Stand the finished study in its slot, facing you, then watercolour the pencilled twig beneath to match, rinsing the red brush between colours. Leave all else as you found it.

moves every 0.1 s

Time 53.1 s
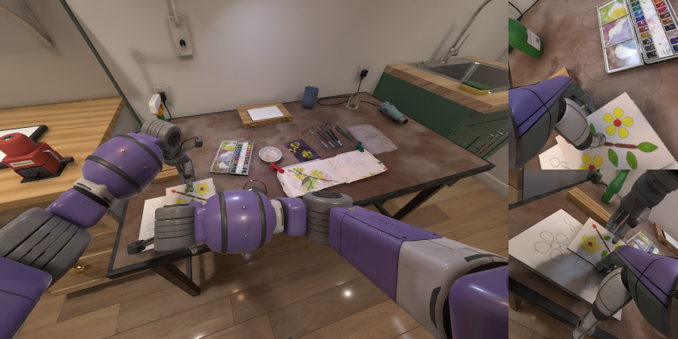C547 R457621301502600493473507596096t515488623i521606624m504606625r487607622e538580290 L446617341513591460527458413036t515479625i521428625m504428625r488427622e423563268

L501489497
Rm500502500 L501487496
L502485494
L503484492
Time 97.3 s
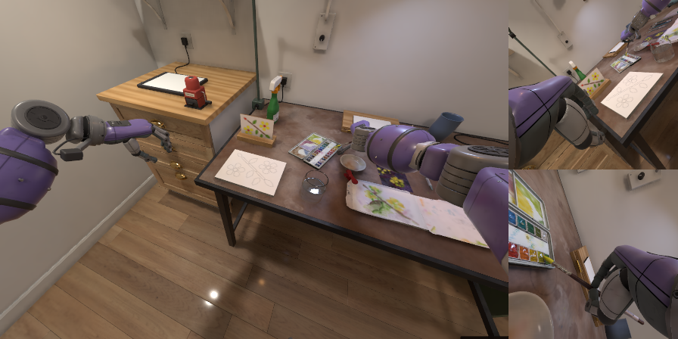C547 R615611396562574527498467594000t518537606i519554608m506545563r490543556e594552291 L433582341521596519431528433032t515477624i521430626m504430625r487429622e398561247

R500498500
R500489500
R499478500
R492473499500499501500
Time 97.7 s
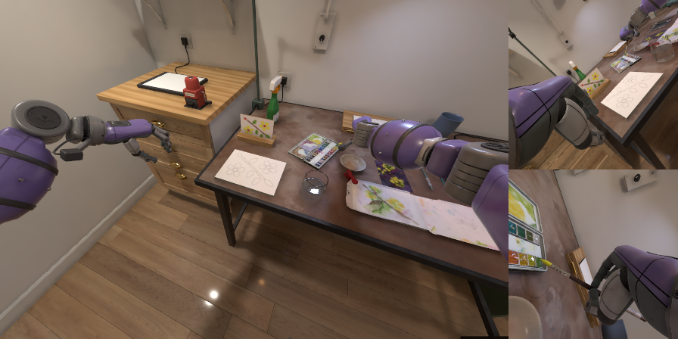C547 R614605396562574527498467594000t518537606i519554608m506545563r490543556e596550291 L433582341521596519431528433032t515477624i521430626m504430625r487429622e398561247

R483475497500498501500
R469485494499497501500e507489497
R457494492497496502500e502493500
R449499490497495502500e499497502
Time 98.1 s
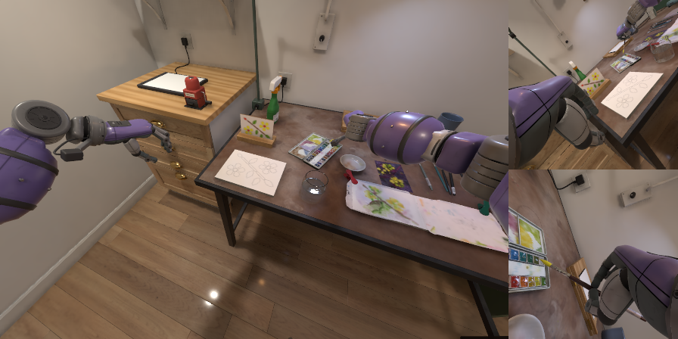C547 R600600393559576529494469595000t518537606i519554608m506545563r490543556e599546289 L433582341521596519431528433032t515477624i521430626m504430625r487429622e398561247

R444501490497495503500e495501504
R443501490497495503500e492502506
R442502490497495503500e489503508
R443502490497495502500e486503510
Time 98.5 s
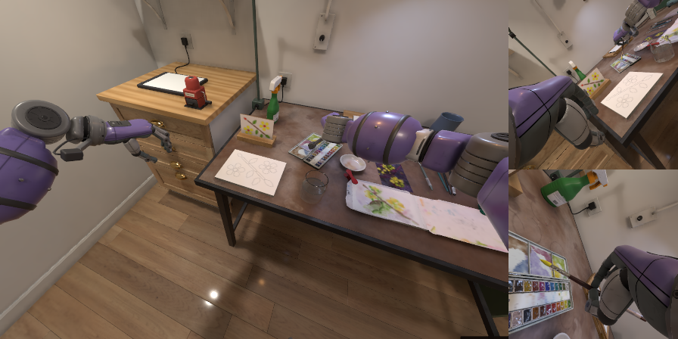C547 R576600389553579530488472595000t518537606i519554608m506545563r490543556e596546291 L433582341521596519431528433032t515477624i521430626m504430625r487429622e398561247

R441501489497494502500e484504511
R441501489497494503500e482504511
R442501489497495503500e479505512
R443501490497495503500e476505513
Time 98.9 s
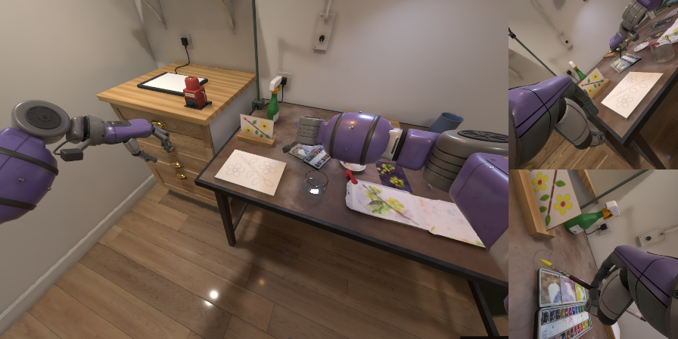C547 R551601385548582531481475595000t518537606i519554608m506545563r490543556e589548296 L433582341520596519431528433032t515477624i521430626m504430625r487429622e398561247

R442502490497494502500e474506513
R442501490497494502500e472505513
R442501490497495503500e469505512
R443501490497495503500e467505511
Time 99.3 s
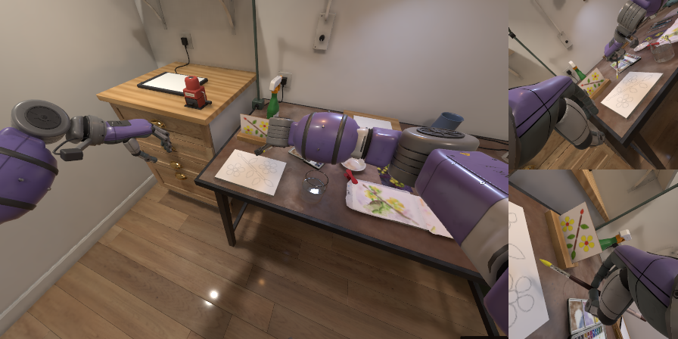C547 R526601381542585531475478594000t518537606i519554608m506545563r490543556e577551302 L433582341520596519431528433032t515477624i521430626m504430625r487429622e398561247

R446503490497495502500e467505509
R453507492498495502500e470506507
R463511494499496502500
R478517496499498501500
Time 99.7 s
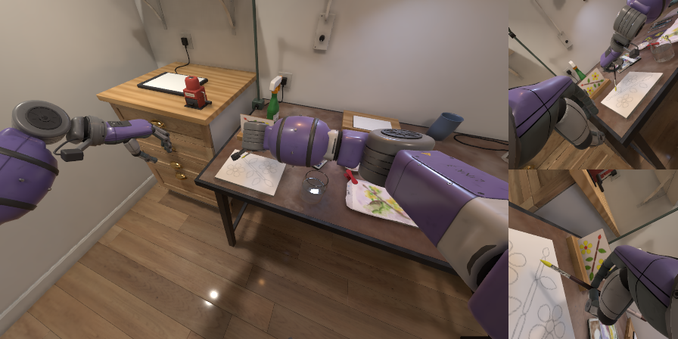C547 R508605377538587531469480593000t518537606i519554608m506545563r490543556e564553305 L433582341521596519431528433032t515477624i521430626m504430625r487429622e398561247

R489520498
R497515499
hold
hold
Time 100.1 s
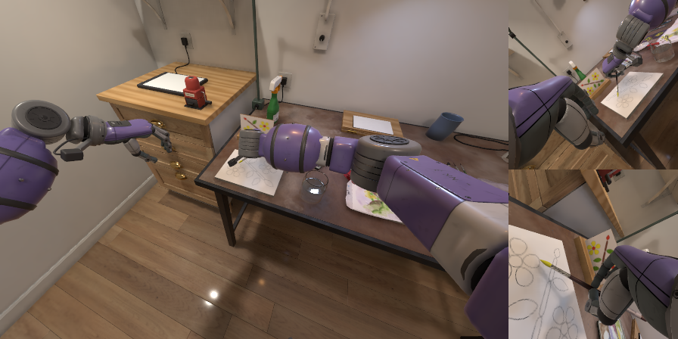C547 R506610377538587531469481593000t518537606i519554608m506545563r490543556e561556304 L433582341521596519431528433032t515477624i521430626m504430625r487429622e398561247

hold
R501505501
R502509501
R502510500
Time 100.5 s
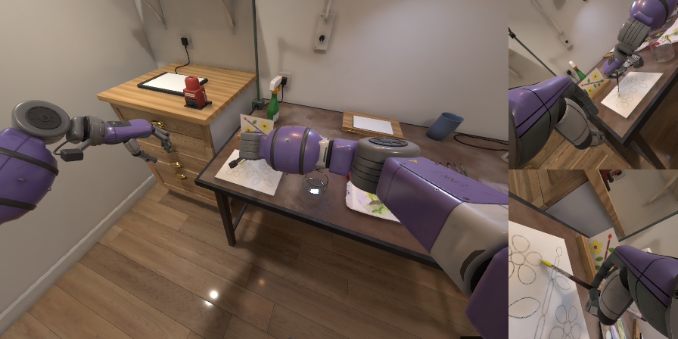C547 R507612377538587531469481593000t518537606i519554608m506545563r490543556e561557304 L433582341521596519431528433032t515477624i521430626m504430625r487429622e398561247

R502507501
R498503502t500510495i503486489
R494501503
R492500499
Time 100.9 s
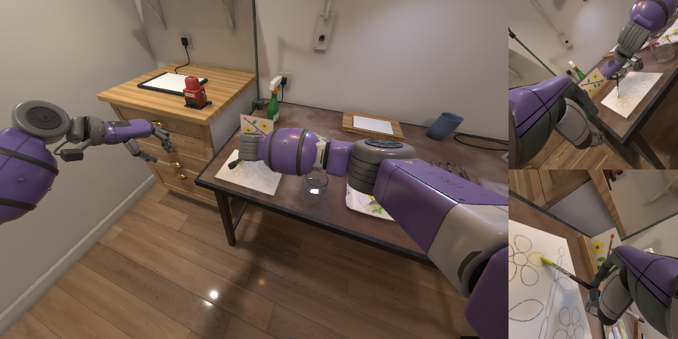C547 R506614378538587531469481593000t518537606i519554608m506545563r490543556e560558304 L433582341521596519431528433032t515477624i521430626m504430625r487429622e398561247

R494500493
R498500489
R503500490
R507500495
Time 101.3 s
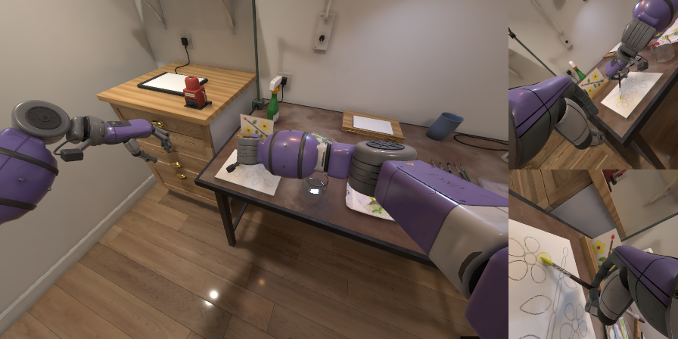C547 R505613374538587531469480593000t518537606i519554608m506545563r490543556e560559303 L433582341521596519431528433032t515477624i521430626m504430625r487429622e398561247

R507500501
R504500507
R500499509e497495502
R496495505
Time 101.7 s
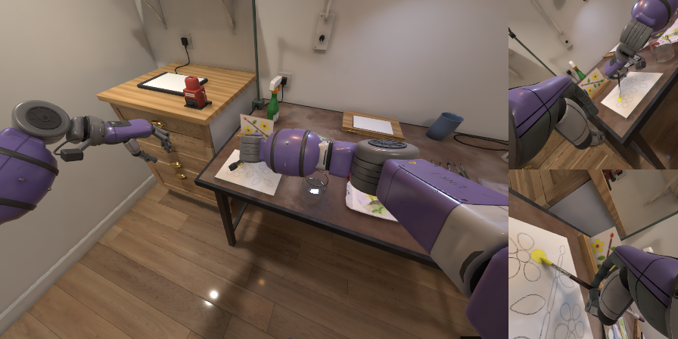C547 R507613377538587531469481593000t518537606i519554608m506545563r490543556e561558304 L433582341521596519431528433032t515477624i521430626m504430625r487429622e398561247

R493491500
R488492494
R484496491
R487500492
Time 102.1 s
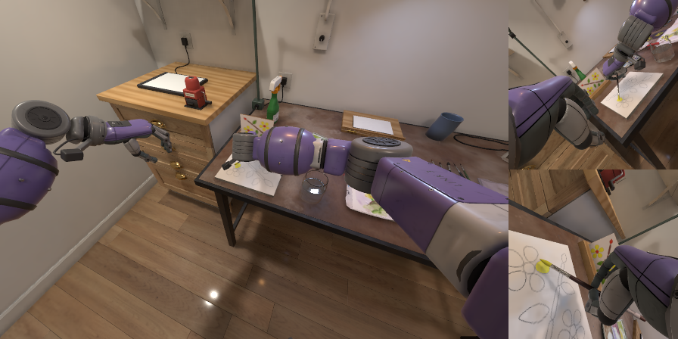C547 R502611374538587531469481593000t518537606i519554608m506545563r490543556e558557304 L433582341521596519431528433032t515477624i521430626m504430625r487429622e398561247

R493501495
R497500498
hold
hold
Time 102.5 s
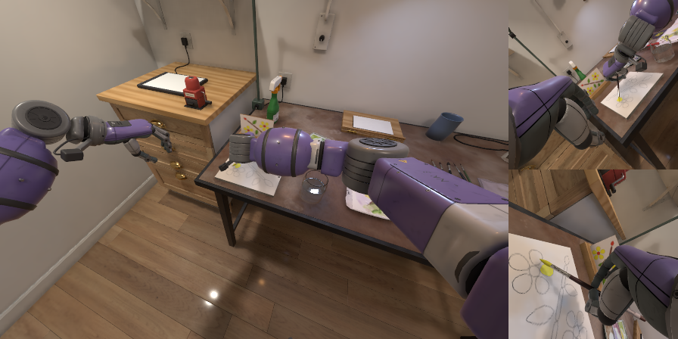C547 R500611373538587531469481593000t518537606i519554608m506545563r490543556e557558304 L433582341521596519431528433032t515477624i521430626m504430625r487429622e398561247

R500500500
R500501500
R500504499
R501507499
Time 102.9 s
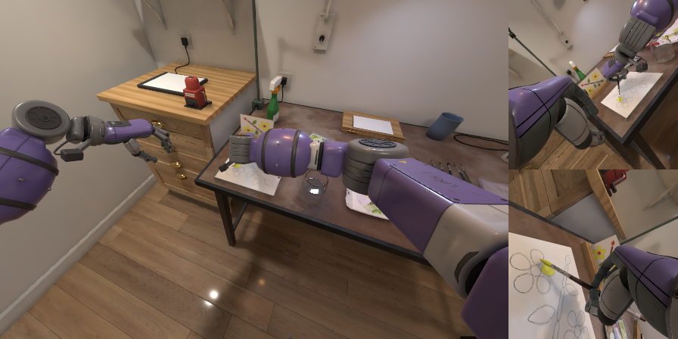C547 R500612373538587531469481593000t518537606i519554608m506545563r490543556e557558304 L433582341521596519431528433032t515477624i521430626m504430625r487429622e398561247

R501508499
R502506501
R501504504
R500502508
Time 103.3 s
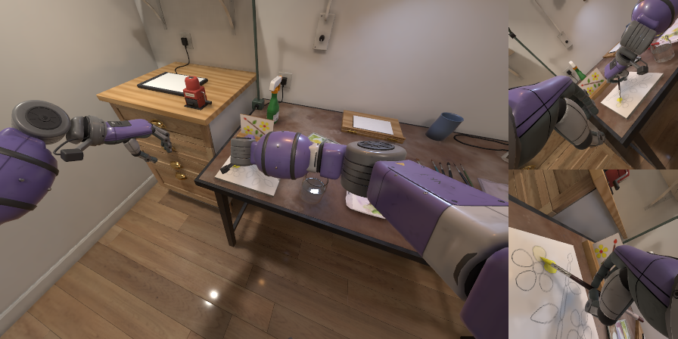C547 R501614374538587531469481593000t518537606i519554608m506545563r490543556e557559304 L433582341521596519431528433032t515477624i521430626m504430625r487429622e398561247

R495500508500499501500
R492499505
R491500500500500500500
R494500495
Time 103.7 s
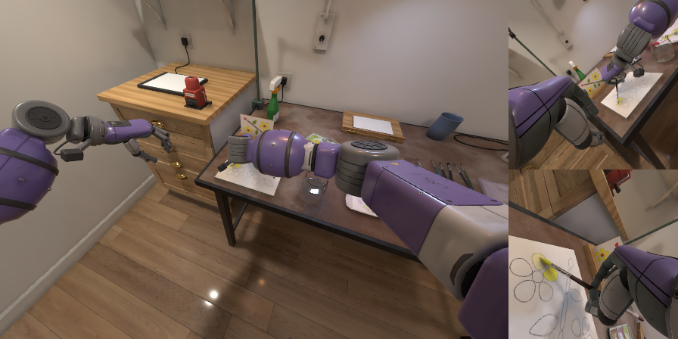C547 R498614376538587531469481593000t517537606i519554608m506545563r490543556e554559304 L433582341521596519431528433032t515477624i521430626m504430625r487429622e398561247

R499500491e504498500
R504500490
R507500495
R506499500
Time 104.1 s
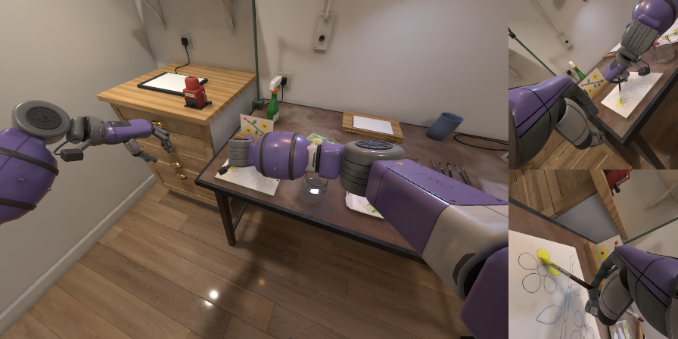C547 R499614373538587531469480593000t517537606i519554608m506545563r490543556e556559304 L433582341521596519431528433032t515477624i521430626m504430625r487429622e398561247

R503494498
R500491493
R500497489
R501507490
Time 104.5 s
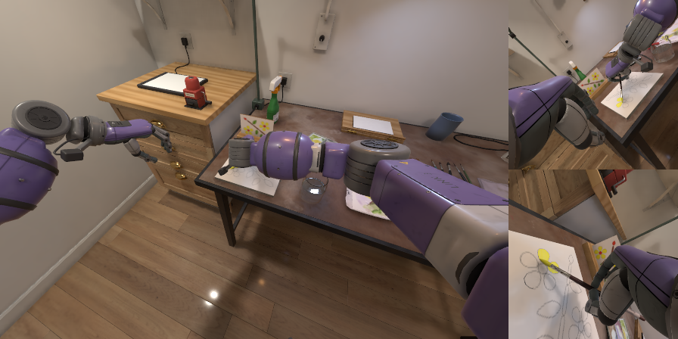C547 R500612370538587531469480593000t517537606i519554608m506545563r490543556e558558304 L433582341521596519431528433032t515477624i521430626m504430625r487429622e398561247

R498509494
R493504497
R491500495
R495499491
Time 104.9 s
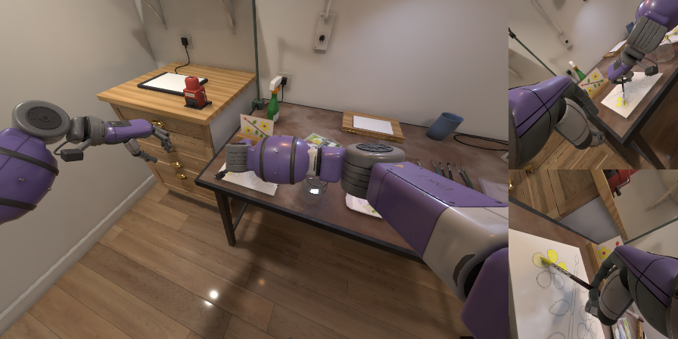C547 R498614367538587531469481593000t517537606i519554608m506545563r490543556e557560303 L433582341521596519431528433032t515477624i521430626m504430625r487429622e398561247

R501500490
R506500494
R508500500
R508500505
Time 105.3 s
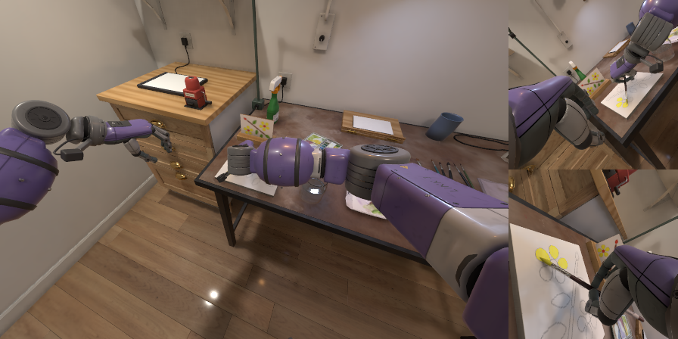C547 R500614366538587531469480593000t517537606i519554608m506545563r490543556e559560303 L433582341521596519431528433032t515477624i521430626m504430625r487429622e398561247

R503501507e501496502
R499500507
R501494503
R506489498
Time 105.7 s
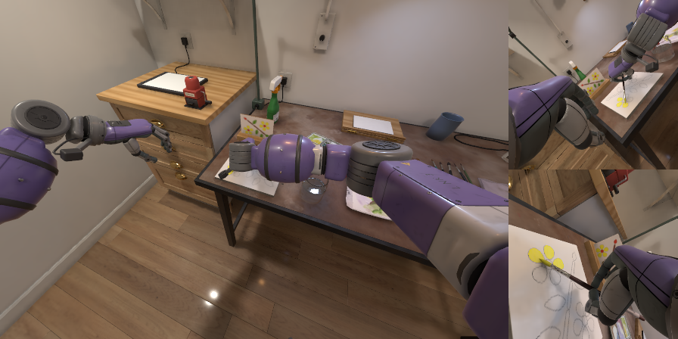C547 R501612368538587531469481593000t517537606i519554608m506545563r490543556e559559303 L433582341521596519431528433032t515477624i521430626m504430625r487429622e398561247

R511492496
R512498496
R508501497
hold
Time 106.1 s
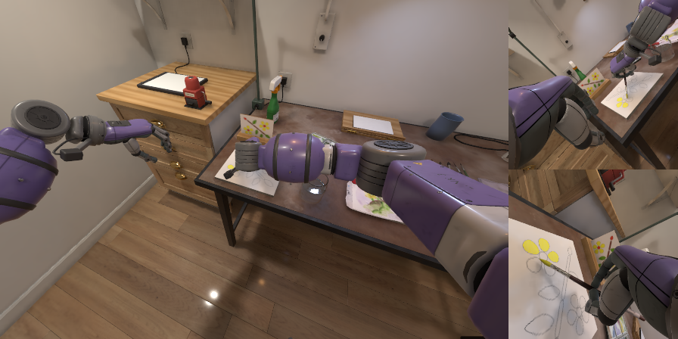C547 R504611366538587531469480593000t517537606i519554608m506545563r490543556e564558303 L433582341521596519431528433032t515477624i521430626m504430625r487429622e398561247

R500500500
hold
hold
R499504501
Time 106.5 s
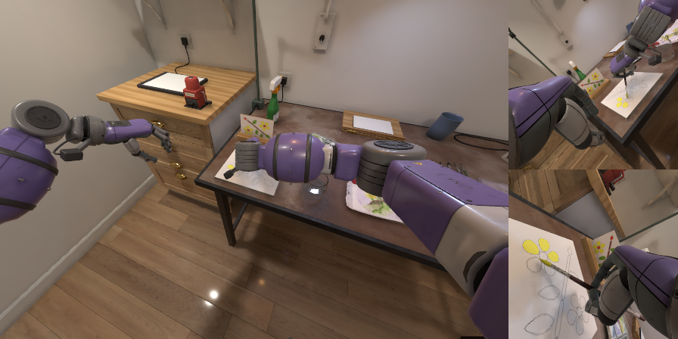C547 R504611366538587531469481593000t517537606i519554608m506545563r490543556e564558303 L433582341521596519431528433032t515477624i521430626m504430625r487429622e398561247

R499507501
R500508500
R501506499
R502503495
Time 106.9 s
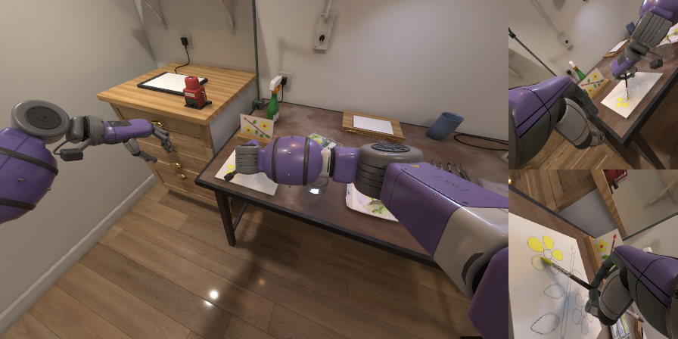C547 R504614366538587531469481593000t517537606i519554608m506545563r490543556e563559302 L433582341521596519431528433032t515477624i521430626m504430625r487429622e398561247

R502501491
R504500491
R507500494
R508500501
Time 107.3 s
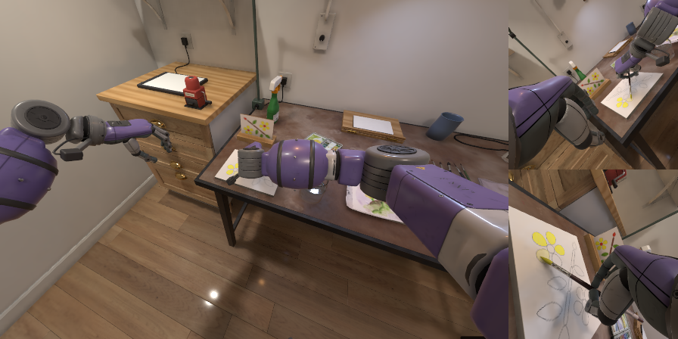C547 R506614363538587531469480593000t517537606i519554608m506545563r490543556e566560302 L433582341521596519431528433032t515477624i521430626m504430625r487429622e398561247

R505500507
R500500511
R496500511e492496503
R494500505
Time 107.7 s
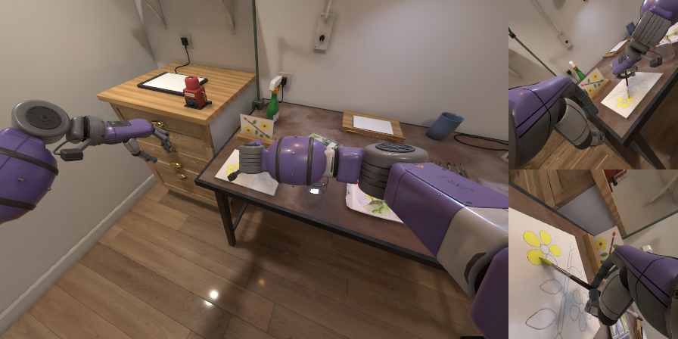C547 R507614367538587531469481593000t517537606i519554608m506545563r490543556e565559302 L433582341521596519431528433032t515477624i521430626m504430625r487429622e398561247

R495499499
R500495499
R506491504
R511497508
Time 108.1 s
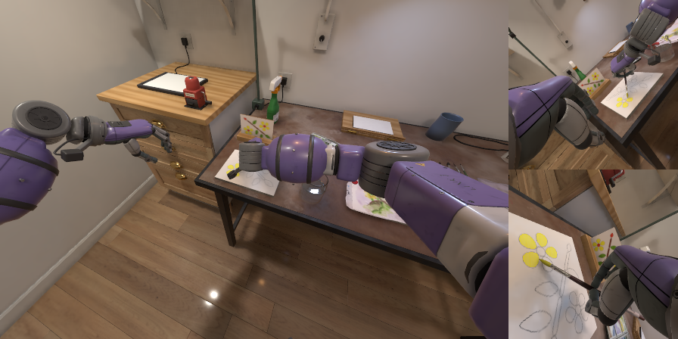C547 R507612367538587531469481593000t517537606i519554608m506545563r490543556e565558303 L433582341521596519431528433032t515477624i521430626m504430625r487429622e398561247

R512507508
R512508505
R511503503
R507500505
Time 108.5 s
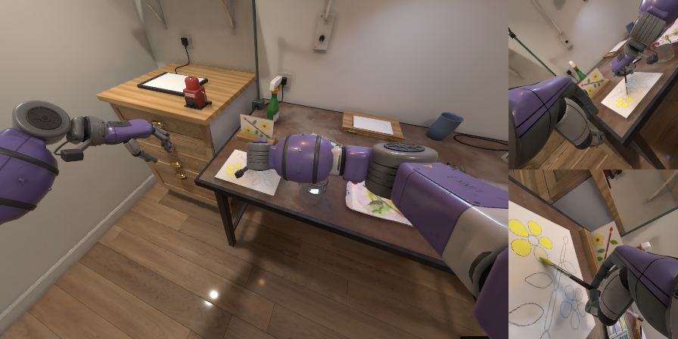C547 R512614370538587531469481593000t517537606i519554608m506545563r490543556e568558302 L433582341521596519431528433032t515477624i521430626m504430625r487429622e398561247

R502500509
R496500509
R491500504
R490500498
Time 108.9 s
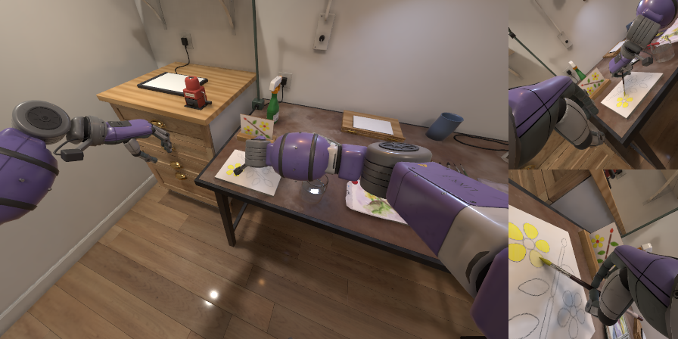C547 R510614373538587531469481593000t517537606i519554608m506545563r490543556e566559302 L433582341521596519431528433032t515477624i521430626m504430625r487429622e398561247

R493500495
R499500493e502498501
R505499493
R504495496
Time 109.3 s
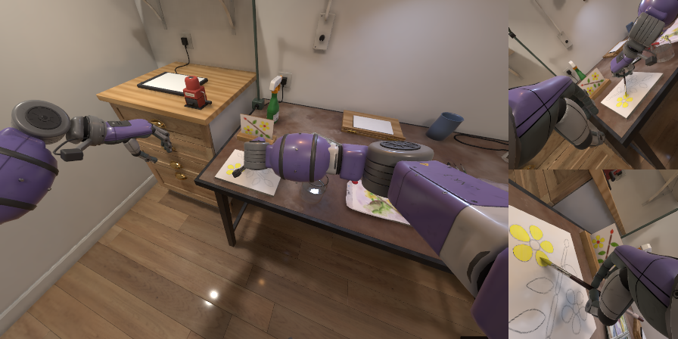C547 R510614370538587531469480593000t517537606i519554608m506545563r490543556e567558302 L433582341521596519431528433032t515477624i521430626m504430625r487429622e398561247

R501490499
R499485500
R499483500
R500489500
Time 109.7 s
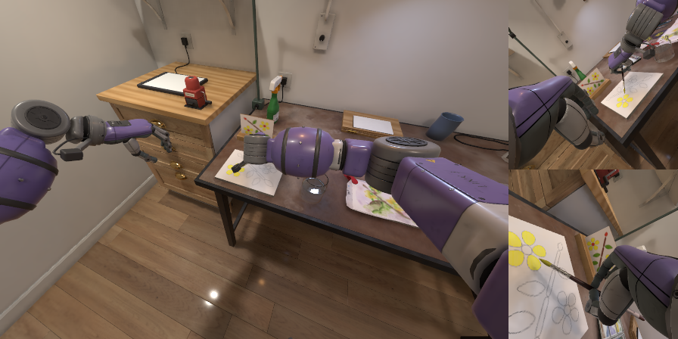C547 R510608370538587531469480593000t517537606i519554608m506545563r490543556e568556303 L433582341521596519431528433032t515477624i521430626m504430625r487429622e398561247

R500496500
hold
hold
R502488500499500499500
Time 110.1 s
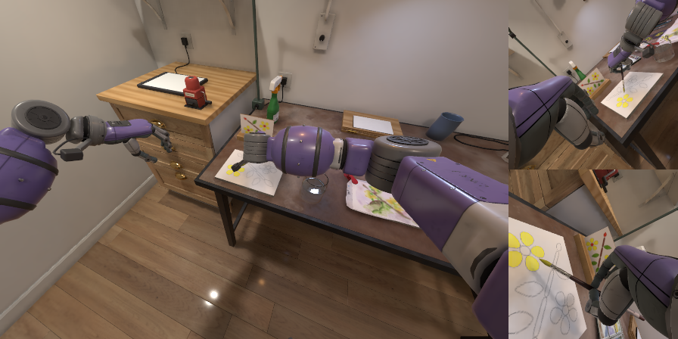C547 R510607370538587531469481593000t517537606i519554608m506545563r490543556e568555303 L433582341521596519431528433032t515477624i521430626m504430625r487429622e398561247

R505476498499499498500
R514471495498498495500t502510496i503486488e514481502
R524473491496497490500
R534473488494496486500
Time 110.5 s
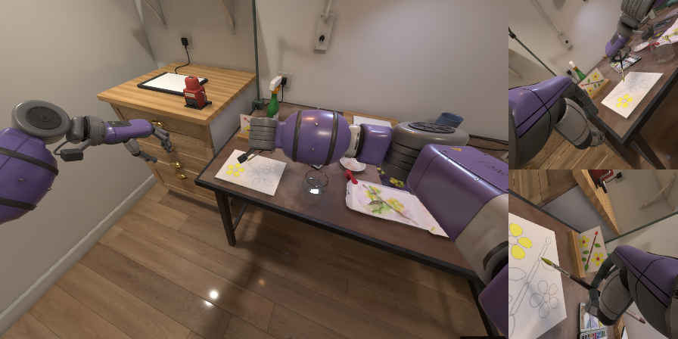C547 R515597368544585529465486593000t518537606i519554608m506545563r490543556e573549304 L433582341521596519431528433032t515477624i521430626m504430625r487429622e398561247

R539474486492495484500
R541474485492495482500
R542475484492495482500
R542479483492496482500
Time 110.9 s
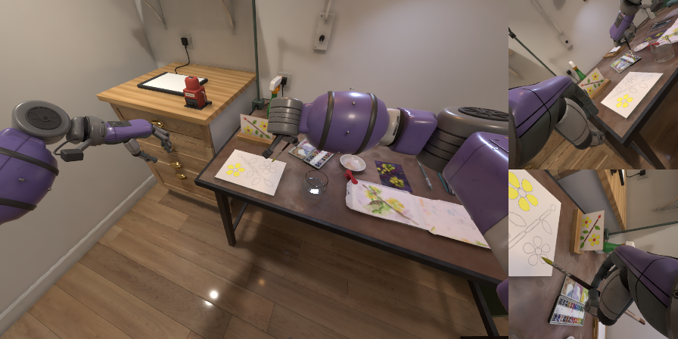C547 R535584360563574524457508590000t518537606i519554607m506545563r490543556e584541301 L433582341521596519431528433032t515477624i521430626m504430625r487429622e398561247

R542483483493496484500e524483489
R543488482493496485500
R544492481494497487500
R538498483495497490500
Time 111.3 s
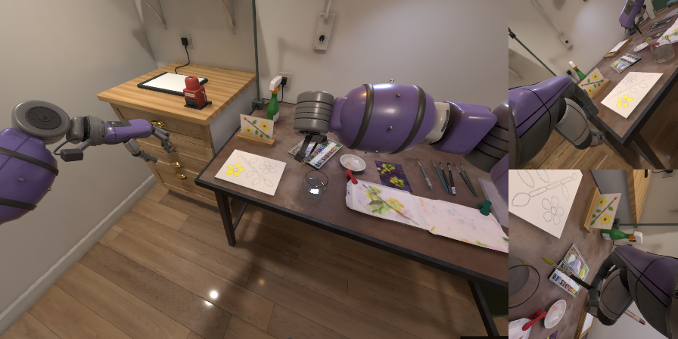C547 R553579352575562522455524586000t518537606i519554607m506545563r490543556e595536294 L433582341521596519431528433032t515477624i521430626m504430625r487429622e398561247

R530503486497498492500
R519514488498499495500
R507525490499500498500
R499533492499500499500
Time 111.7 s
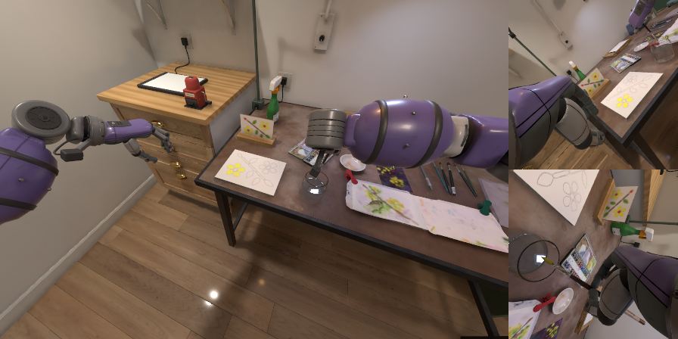C547 R560586347579557522455529584000t518537606i519554607m506545563r490543556e601537289 L433582341521596519431528433032t515477624i521430626m504430625r487429622e398561247

R496536493e494512503
R495534494t501511495i503487489e493511504
R497528494e495510502
R504514494e502504497
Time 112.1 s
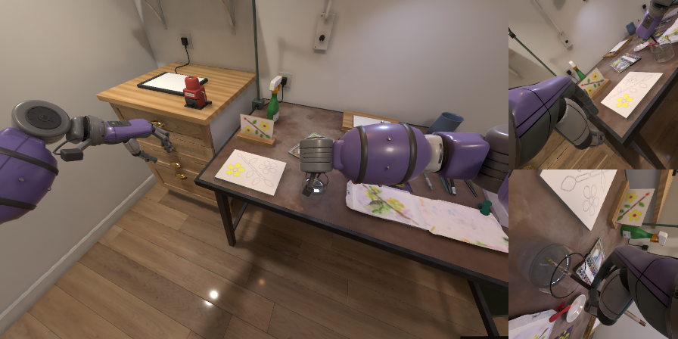C547 R559600345579557522455530584000t518537606i519554607m506545563r490543556e599542290 L433582341521596519431528433032t515477624i521430626m504430625r487429622e398561247

R510500496
R506492503
R496491510
R487497511
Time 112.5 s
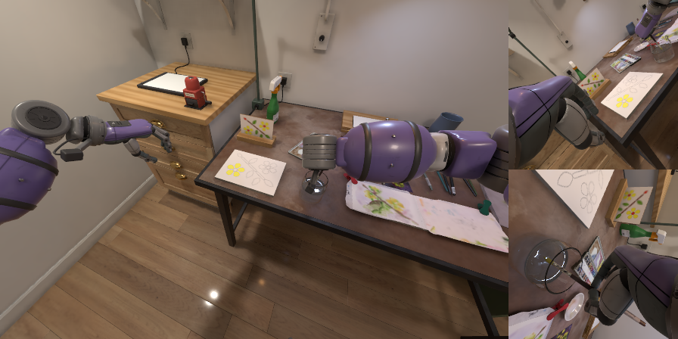C547 R560597346579557522455530584000t518537606i519554607m506545563r490543556e600541290 L433582341520596519431528433032t515477624i521430626m504430625r487429622e398561248

R486502507
R494491504
R504475503
R510463503
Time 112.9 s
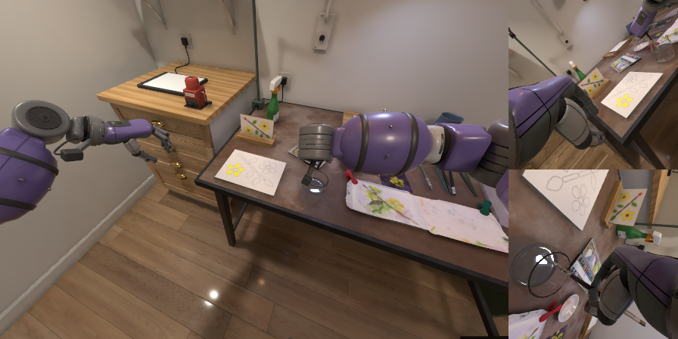C547 R558591348579557522455530584000t518537606i519554607m506545563r490543556e598540291 L433582341521596519431528433032t515477624i521430626m504430625r487429622e398561247

R513458504
R517465509502502501500
R522476515505504503500
R531488525508506505500e513492488
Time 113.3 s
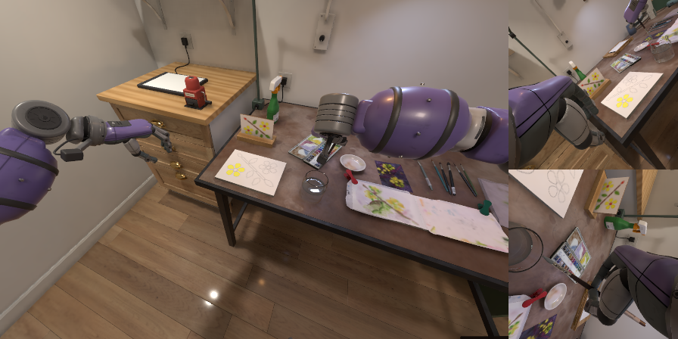C547 R566578353578559522457525587000t518537606i519554607m506545563r490543556e603535288 L433582341521596519431528433032t515477624i521430626m504430625r487429622e398561247

R539495533511509507500
R543503536513510507500
R544509537514510508500
R544516537514510508500
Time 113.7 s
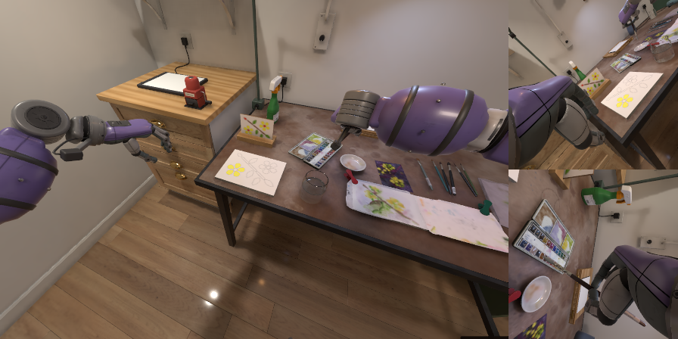C547 R582579366575563521468507594000t518537606i519554607m506545563r490543556e608534283 L433582341521596519431528433032t515477624i521430626m504430625r487429622e398561247

R542520536513509508500
R542524536513509508500
R540524535513509507500e492509507
R539526535513509507500
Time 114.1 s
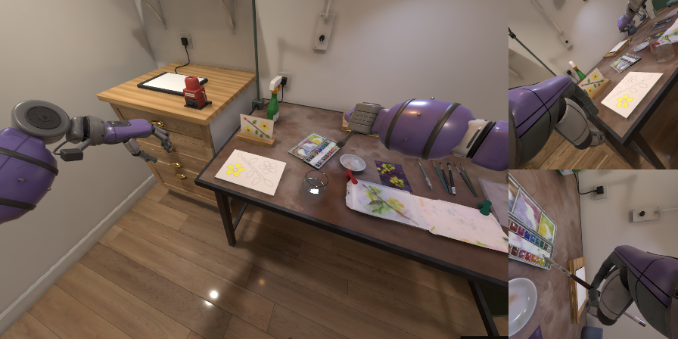C547 R599588381571567523482487597000t518537606i519554607m506545563r490543556e606538284 L433582341520596519431528433032t515477624i521430626m504430625r487429622e398561247

R538527536514509508500
R532528531512508507500
R526528525509507505500
R516529515506504503500
